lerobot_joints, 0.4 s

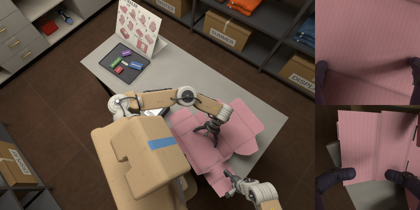R joints 96 40 -109 114 -64 0 70, 345 -219 60, -1 18 -98, -4 98 18, 40, tips 0 -25 130, 0 32 131. L joints 87 -11 -120 46 -68 39 84, 370 41 16, -35 -15 -93, -38 92 0, 126, tips 0 75 146, 0 -73 147. Torso joints 495. Base. Camera 85 -104 1125, 11 40 -91, 88 -46 -9
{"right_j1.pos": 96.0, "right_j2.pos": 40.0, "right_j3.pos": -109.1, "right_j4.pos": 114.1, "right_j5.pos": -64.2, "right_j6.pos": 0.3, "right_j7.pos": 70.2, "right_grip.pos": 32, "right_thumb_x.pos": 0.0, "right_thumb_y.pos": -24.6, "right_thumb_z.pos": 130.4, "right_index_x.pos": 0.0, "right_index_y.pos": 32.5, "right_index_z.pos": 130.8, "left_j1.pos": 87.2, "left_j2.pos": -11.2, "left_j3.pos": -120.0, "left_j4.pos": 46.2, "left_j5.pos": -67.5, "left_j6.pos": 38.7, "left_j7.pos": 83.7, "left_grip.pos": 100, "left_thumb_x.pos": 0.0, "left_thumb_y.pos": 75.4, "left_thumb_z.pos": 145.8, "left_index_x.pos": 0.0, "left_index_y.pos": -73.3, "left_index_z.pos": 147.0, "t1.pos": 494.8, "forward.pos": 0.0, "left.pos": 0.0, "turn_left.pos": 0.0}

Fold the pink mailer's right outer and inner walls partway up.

{"right_j1.pos": 89.4, "right_j2.pos": 45.4, "right_j3.pos": -112.7, "right_j4.pos": 108.5, "right_j5.pos": -55.5, "right_j6.pos": -1.2, "right_j7.pos": 58.0, "right_grip.pos": 38, "right_thumb_x.pos": 0.0, "right_thumb_y.pos": -31.6, "right_thumb_z.pos": 130.2, "right_index_x.pos": 0.0, "right_index_y.pos": 32.1, "right_index_z.pos": 130.5, "left_j1.pos": 86.1, "left_j2.pos": -11.5, "left_j3.pos": -120.6, "left_j4.pos": 45.8, "left_j5.pos": -67.0, "left_j6.pos": 38.3, "left_j7.pos": 83.5, "left_grip.pos": 93, "left_thumb_x.pos": 0.0, "left_thumb_y.pos": 62.5, "left_thumb_z.pos": 150.3, "left_index_x.pos": 0.0, "left_index_y.pos": -55.5, "left_index_z.pos": 152.7, "t1.pos": 494.3, "forward.pos": 0.0, "left.pos": 0.1, "turn_left.pos": 0.0}
